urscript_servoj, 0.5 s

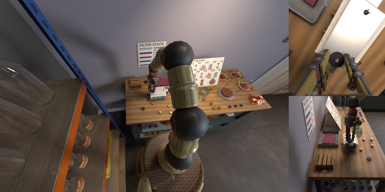R joints 11 20 33 88 0 39 58, 596 -111 116, -1 0 -100, -93 -35 1, 32. Torso joints 268. Base. Camera 46 165 927, 52 -19 -83, -34 -94 0
servoj([0.1934, 0.3496, 0.5731, 1.5355, -0.0016, 0.6873, 1.0161])
rq_move(193)
set_torso([0.268])
set_base([0.000, 0.000, 0.0000])

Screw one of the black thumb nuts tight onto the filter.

servoj([0.1938, 0.3514, 0.5721, 1.5334, -0.0010, 0.6902, 1.0151])
rq_move(154)
set_base([0.000, 0.000, -0.0002])
